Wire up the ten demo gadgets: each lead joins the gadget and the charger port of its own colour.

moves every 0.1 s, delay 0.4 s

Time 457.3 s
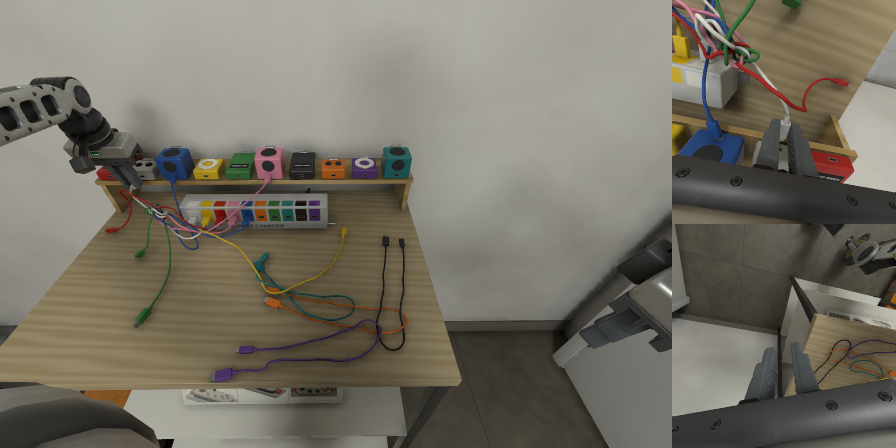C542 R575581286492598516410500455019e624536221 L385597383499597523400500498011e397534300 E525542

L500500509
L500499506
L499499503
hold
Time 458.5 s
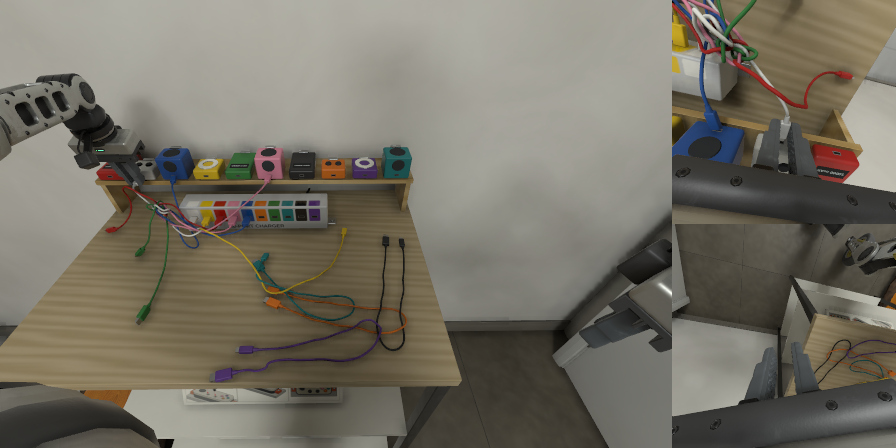C542 R575581286492598516410500455019e624536221 L384597387499597523400500498011e402535305 E525542

L500500512
L500500514
Le532506518
L499500512504500501500e524504513
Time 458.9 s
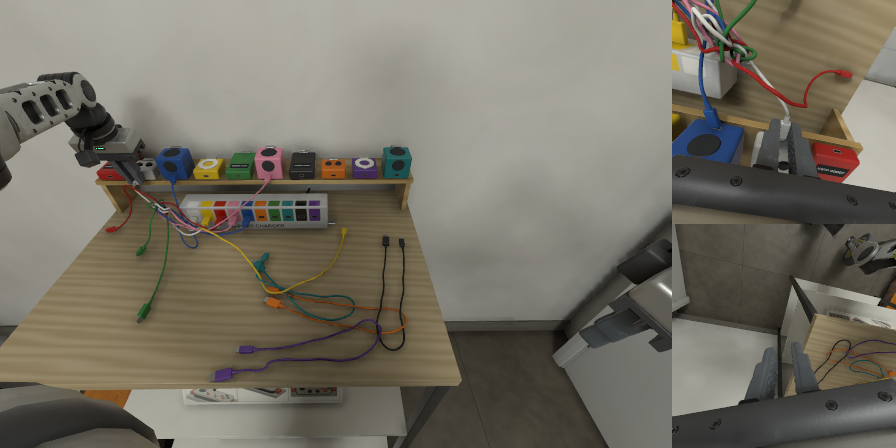C542 R575581286492598516410500455019e624536221 L384597388499598522400500498011e407536309 E525542

hold
hold
hold
hold
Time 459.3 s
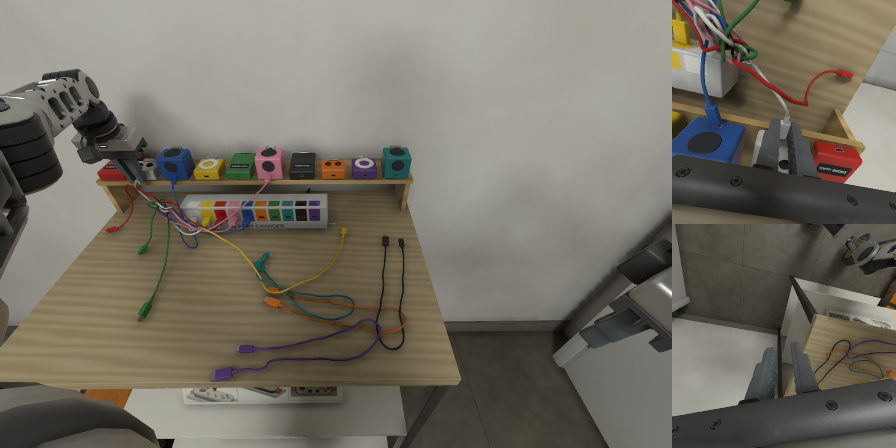C542 R575581286492598516410500455019e624536222 L384597389500598520400500498011e416538315 E525542

hold
L498499507e477497488
L498500501e458492477
L499501499e466493480
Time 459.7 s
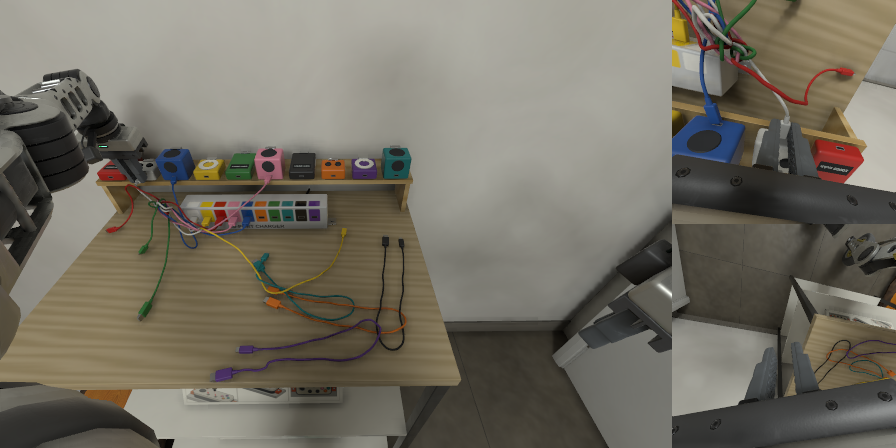C542 R575581286492598516410500455019e624536222 L384597390500598520400500499011e418538315 E525542

L499501498
hold
hold
hold
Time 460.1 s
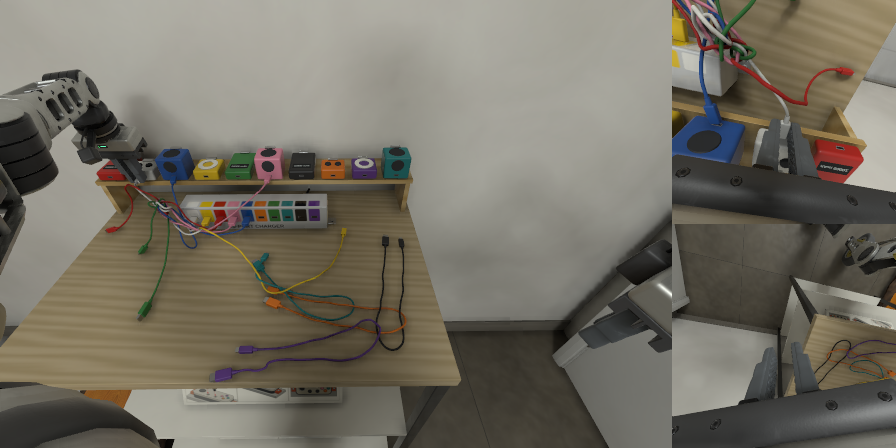C542 R575581286492598516410500455019e624537221 L384598389499597522400500499011e407537308 E525542

L499501498499500500510
L499501498499500500509
L500500499
hold
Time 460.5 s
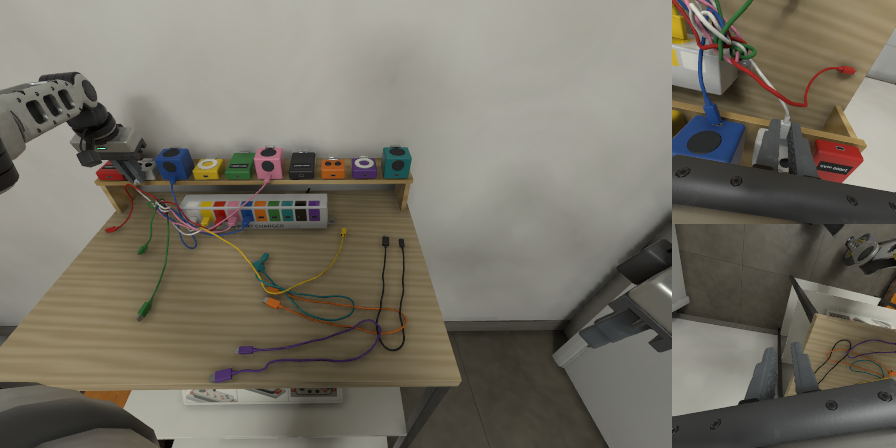C542 R575581286492598516410500455019e624536221 L384597389499597524400500498011e405536307 E525542

hold
hold
L500499500
L501495498501502500500
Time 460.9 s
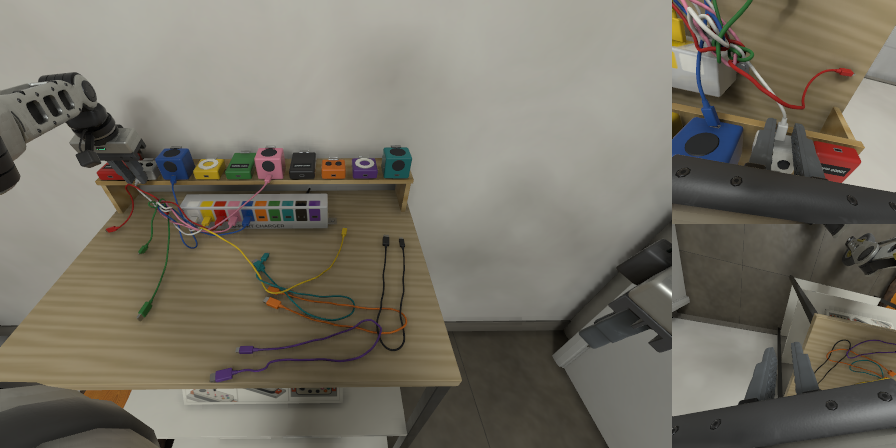C542 R575581286492598516410500455019e624536221 L384597388499597523400500498020e405536307 E525542

L502490496502504500500
L505487492503507499500
L508485489504510499500
L512488486504511499500
L515492485504512499500
L517496485505512499500
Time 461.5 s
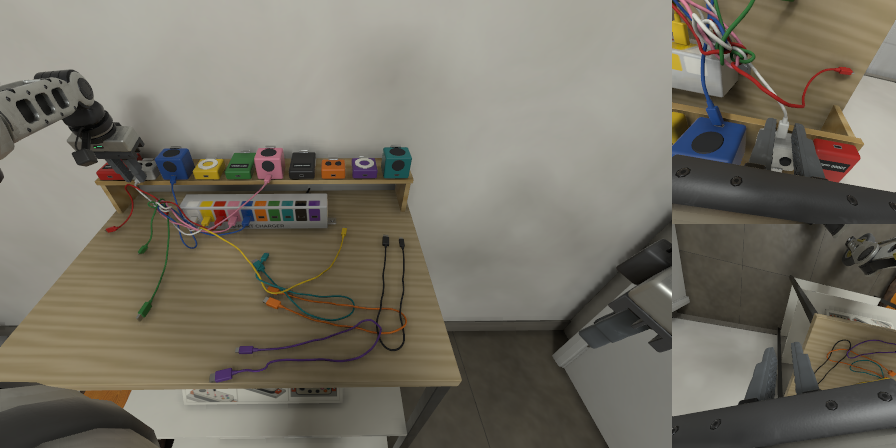C542 R575581286492598516410500455019e624536221 L385594387500597525400500502020e400534302 E525542

L517499485505511499500
L516503486503509499500
L514505489502507499500
L511505493502505499500
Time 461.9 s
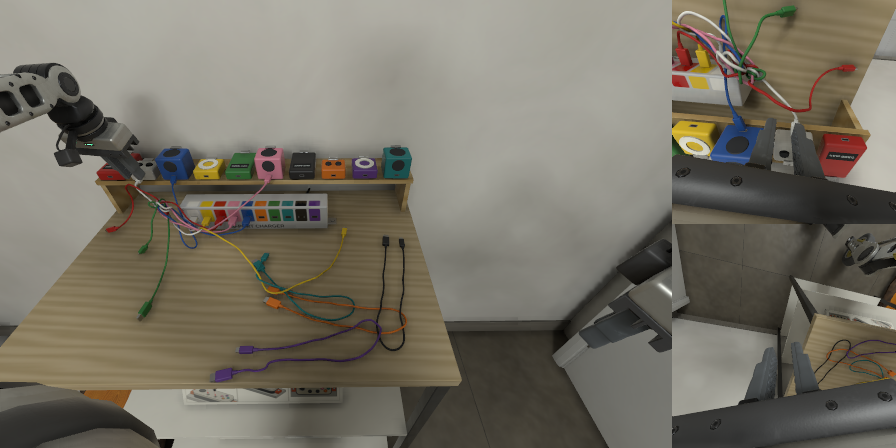C542 R575581286492598516410500455019e624536221 L390590381506595531402500519020e390532291 E525542

L506503496
L503501498
hold
hold
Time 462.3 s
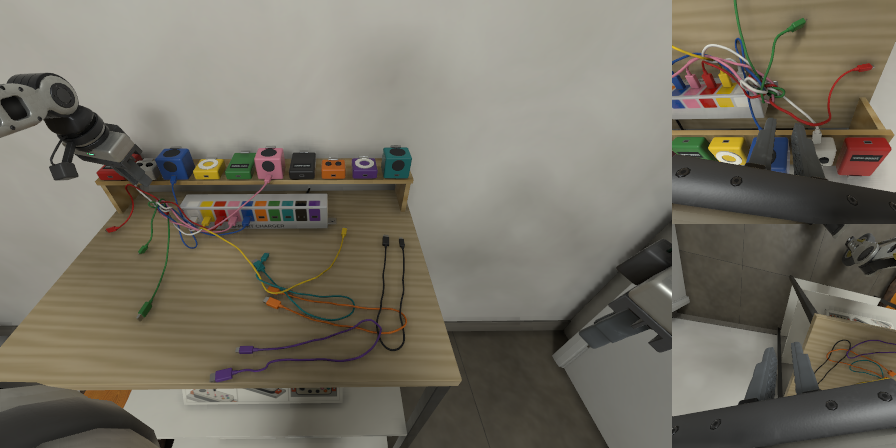C542 R575581286492598516410500455019e624536221 L397591376511593535405500531020e386533285 E525542

hold
L495501494501500500500
L489501488502499499500
L481504485504498499500
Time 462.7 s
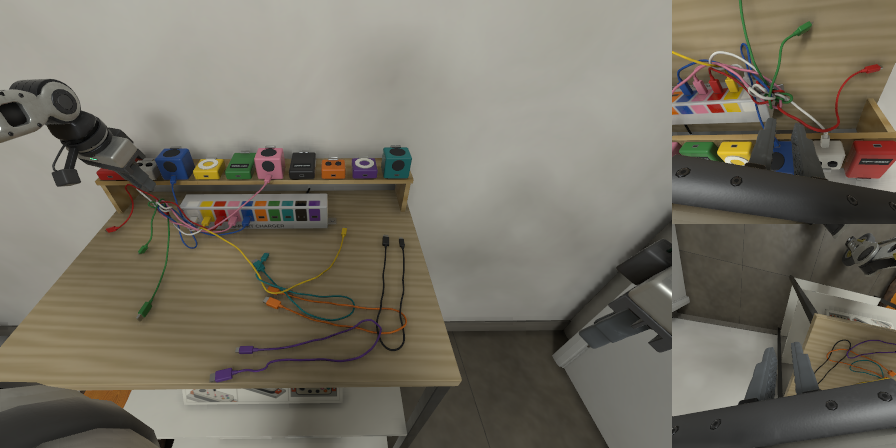C542 R575581286492598516410500455019e624536221 L398592375512593535405500532020e386533284 E525542

L475509485506497498500
L473515489507497498500
L473518494508497498500
Re499500500 L475522501507497498500e498505494
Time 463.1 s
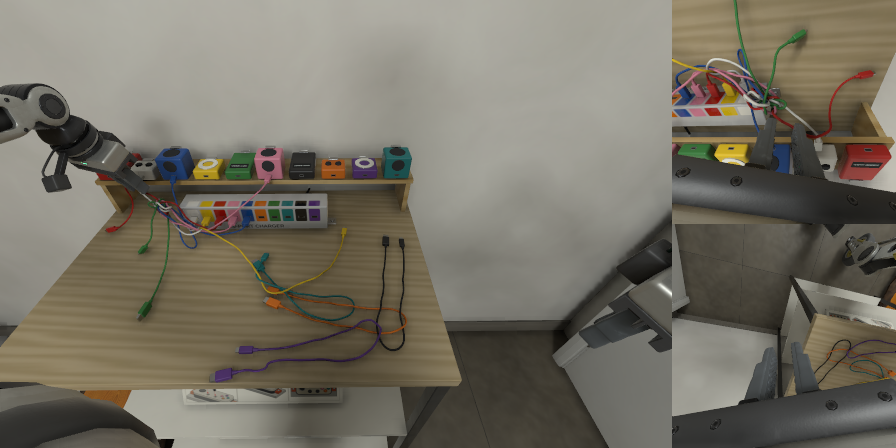C542 R575581286492598516410500455019e624536221 L393592371512592538405499531020e383532279 E525542

L478524506507497498500
L483523511506497498500
L487520511504498499500
L493515510503499499500
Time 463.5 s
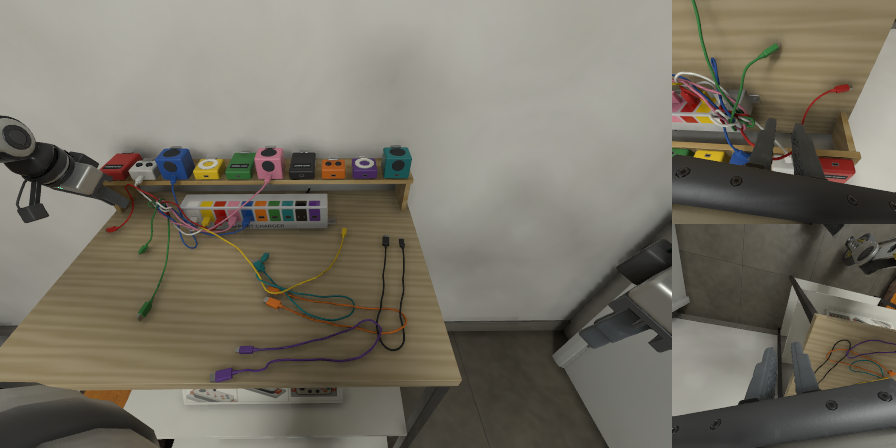C542 R575581286492598516410500455019e624536221 L382600368513587548403499526020e380533272 E525542

L496509507502499500500
L498504504
hold
hold
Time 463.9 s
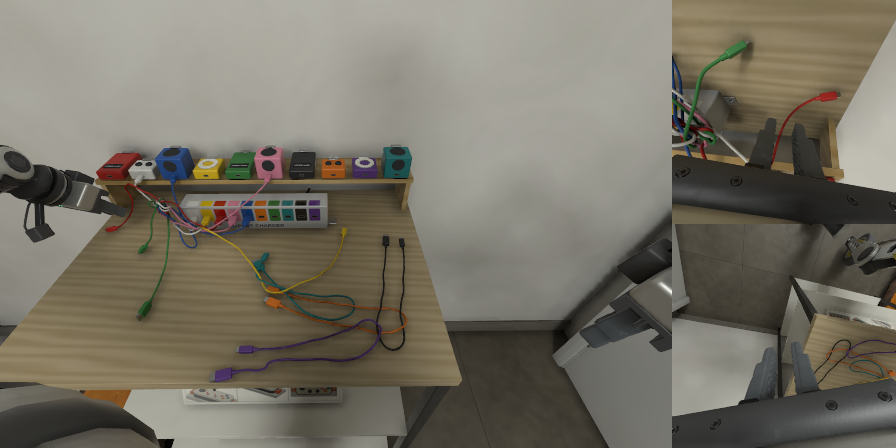C542 R575580286492598516410500455019e624536221 L376608373513583555403500523020e383534278 E525542

hold
L501503503
L502506507
L503508511
L503509513
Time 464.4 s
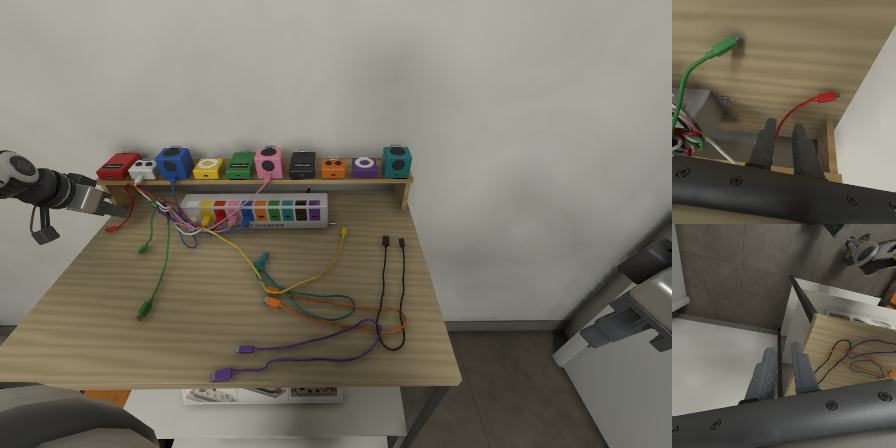C542 R575580286492598516410500455019e624536221 L376609374512582555403499523020e383534279 E525542

L503509513
L503508511
L502506507
L501504504
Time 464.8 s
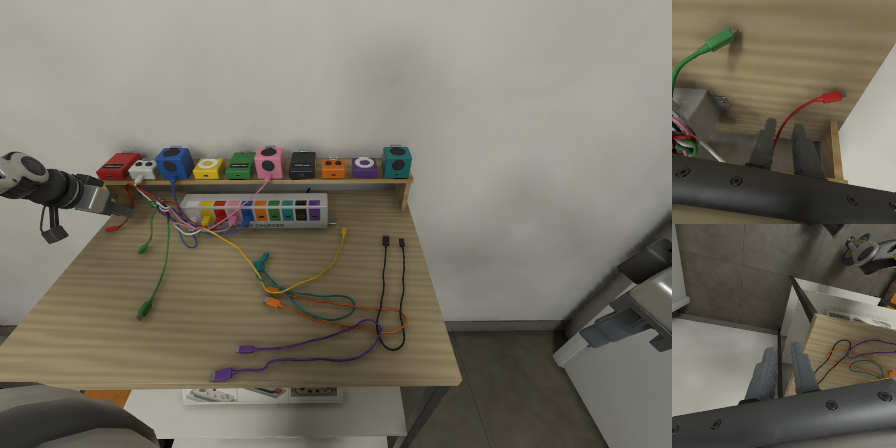C542 R575580286492598516410500455019e624536221 L377613378513582555403500523020e386535285 E525542

L501502503
hold
L500500500
hold
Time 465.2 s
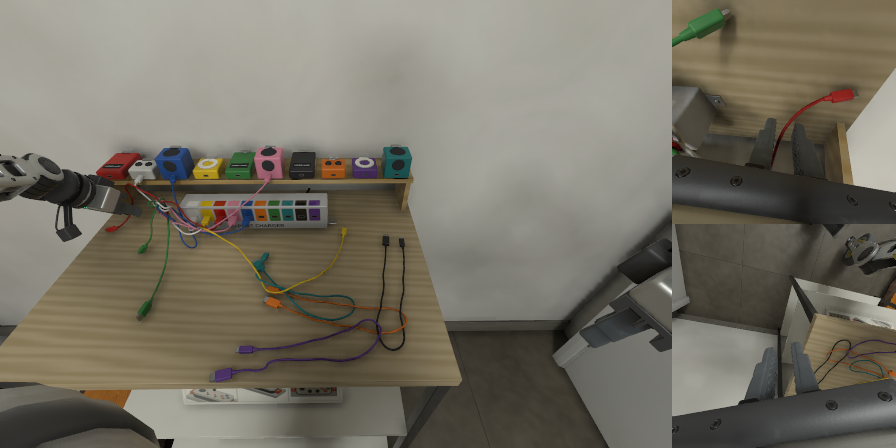C542 R575580286492598516410500455019e624536221 L378615381513582555403499523020e389536290 E525542

L500500500500500500480
hold
hold
hold
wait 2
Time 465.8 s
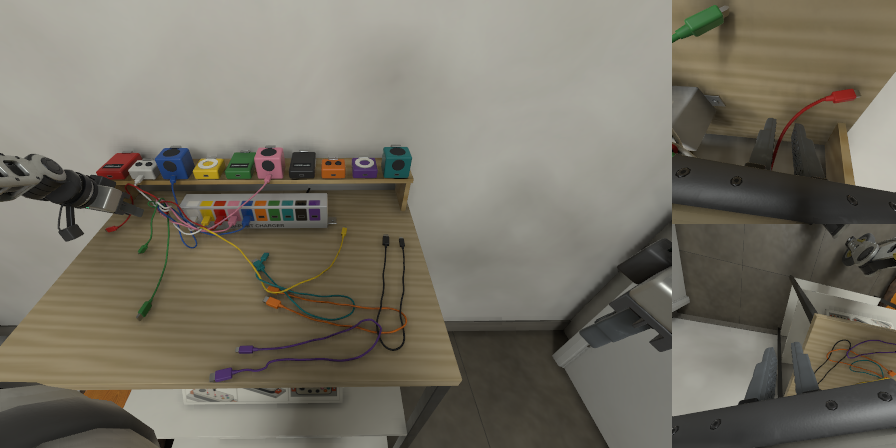C542 R575580286492598516410500455019e624536221 L378616382513582555403499523006e390536290 E525542

L500501495
L500502489
L500503483500501500500
L501503480499501500500
L502503478498501500500
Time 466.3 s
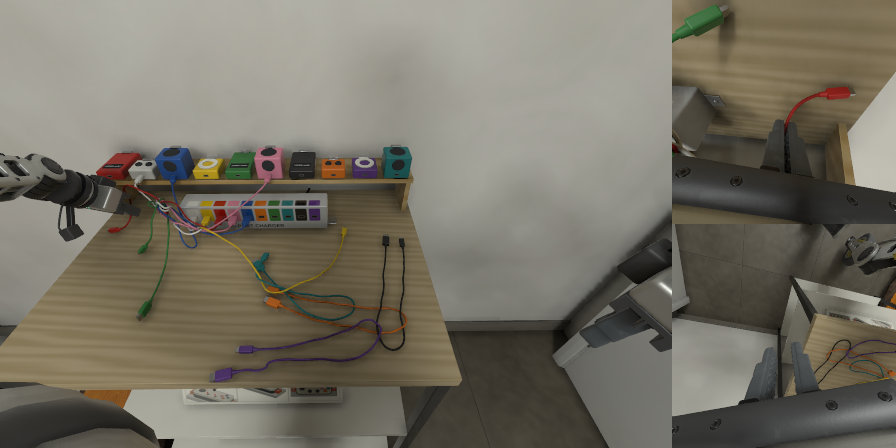C542 R575580286492598516410500455019e624536221 L378616382513582555403499523003e389536290 E525542

L502504479499502500500
L503504479499502500500
L504504478498502500500
L504504478498502500500
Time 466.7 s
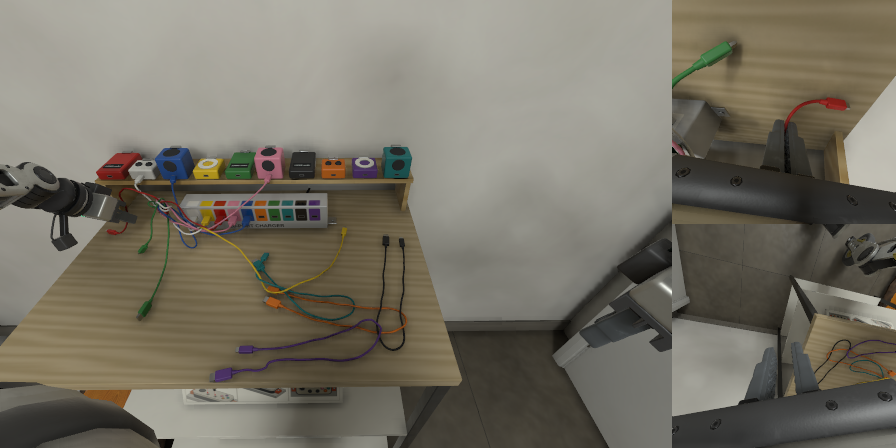C542 R575580286492598516410500455019e624536221 L378617374513583554403499524003e385535282 E525542

L504504479498502500500
L505503481499502500500
L505503484499502501500
L504502488
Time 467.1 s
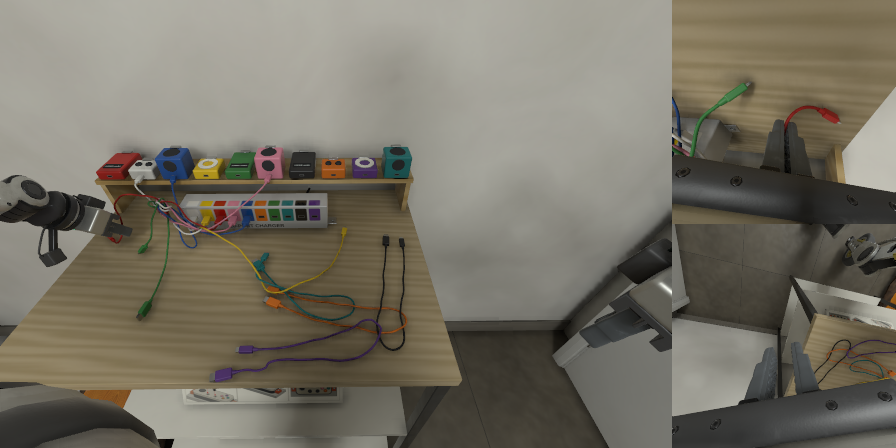C542 R575580286492598516410500455019e624536221 L379619365514584552404500526003e381533275 E525542

L503501493
L501501496
hold
hold
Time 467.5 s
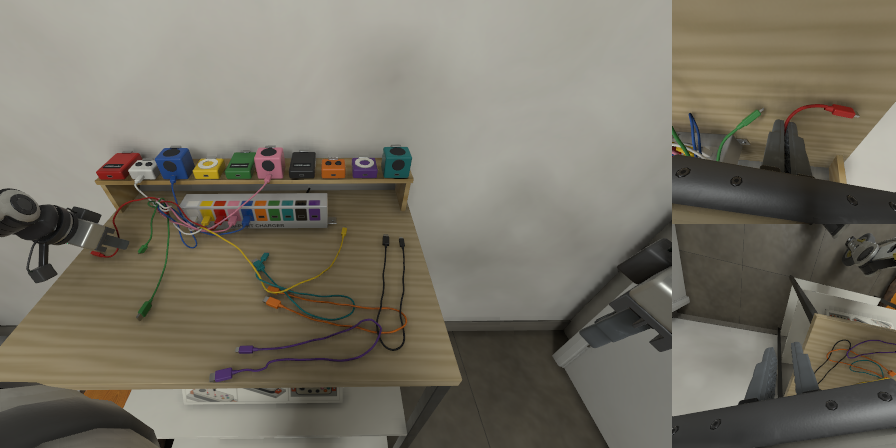C542 R575580286492598516410500455019e624536221 L382620357515585551404499529003e380532270 E525542

hold
L500502501496500501500
L499504502493500502500
L499506504489500503500
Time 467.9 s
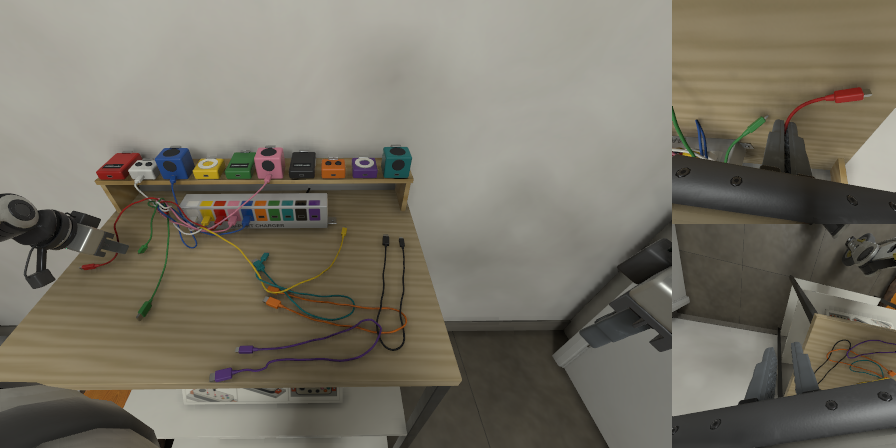C542 R575580286492598516410500455019e624536221 L382620355515585550404499529003e379532269 E525542

L499506504487500504500
L499506506486500505500
L499506507487500504500
L499506509491500503500
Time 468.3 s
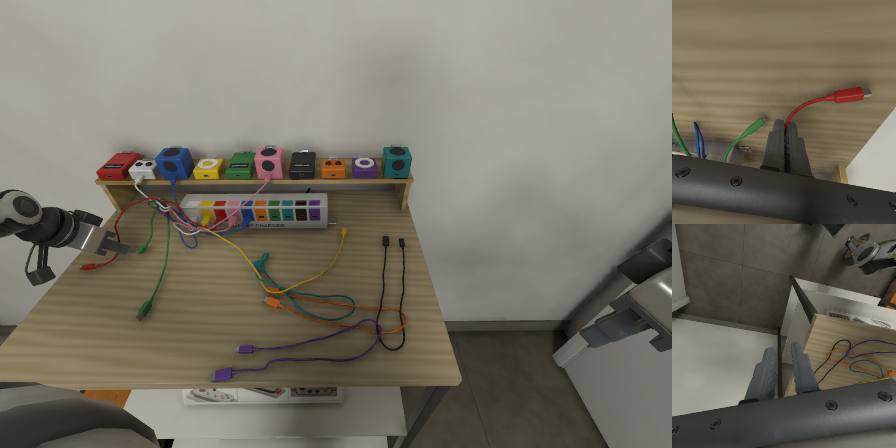C542 R575580286492598516410500455019e624536221 L382621356513589544404500529003e381532274 E525542

L499505510
L499503507499500500500
L500502505
hold
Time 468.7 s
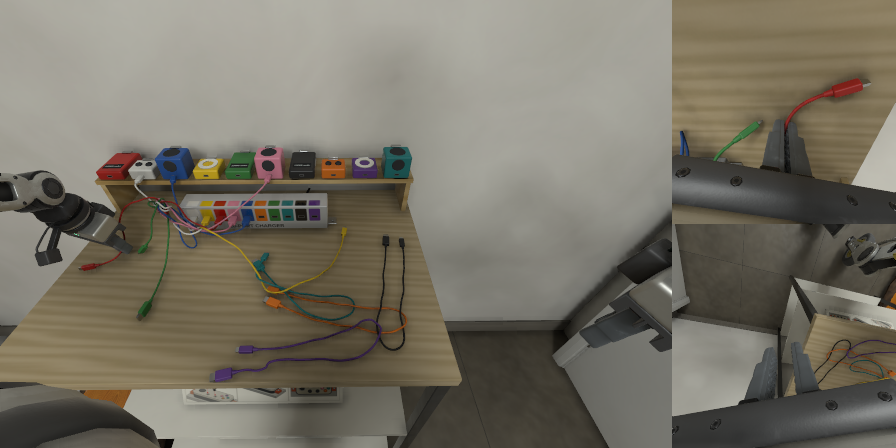C542 R575580286492598516410500455019e624536221 L381624359508596526404500530003e385535284 E525542

L500500501
hold
hold
hold
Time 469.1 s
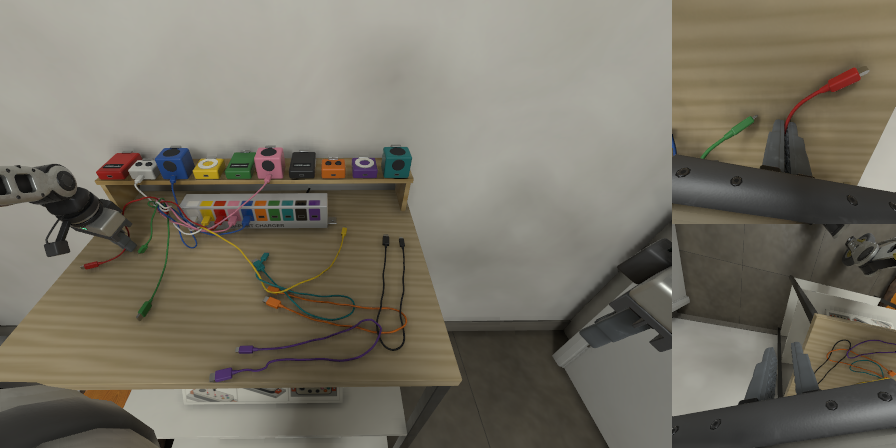C542 R575580286492598516410500455019e624536221 L381625362507597524404500530003e387536287 E525542

L501500497500503500500
L502499493500508500500
L502499490500512500500
L502499489501515500500
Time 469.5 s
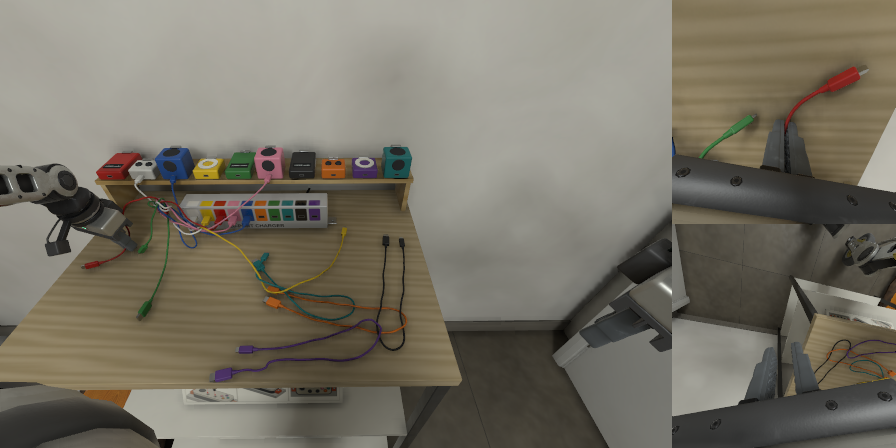C542 R575580286492598516410500455019e624536221 L381625362507597524404500530003e387536287 E525542

L503500489501517499500
L503500490500517499500
L503500490500516500500
L502499491500513500500
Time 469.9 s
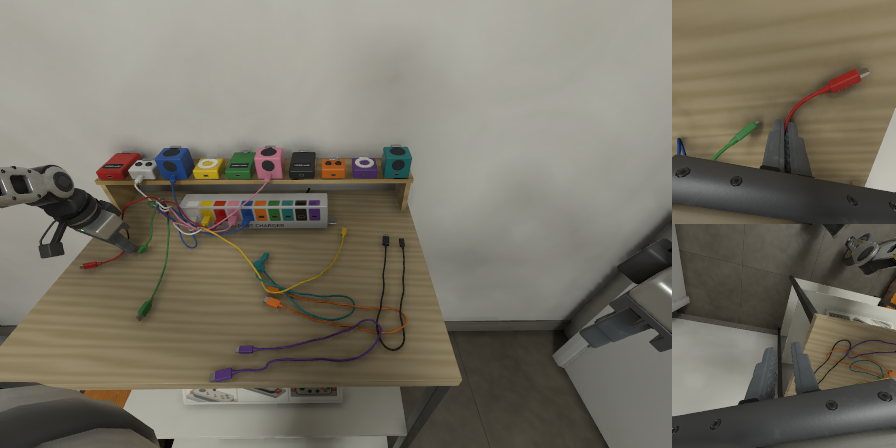C542 R575580286492598516410500455019e624536221 L382625359510597523409500542003e386535284 E525542

L502499493500509500500
L501499495500506500500
hold
L500500499
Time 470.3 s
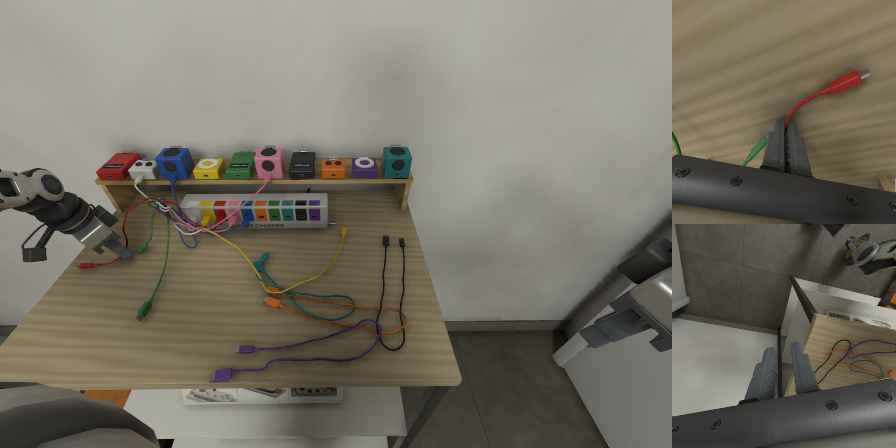C542 R575580286492598516410500455019e624536221 L383625354516596521422500563003e384534282 E525542

hold
hold
hold
hold
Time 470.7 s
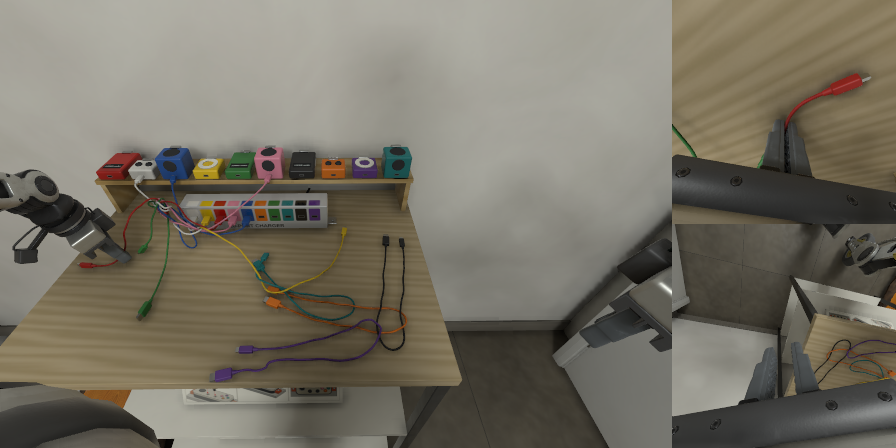C542 R575580286492598516410500455019e624536221 L383625352518596519427500568003e384534281 E525542

L500500500500500500522
hold
hold
hold
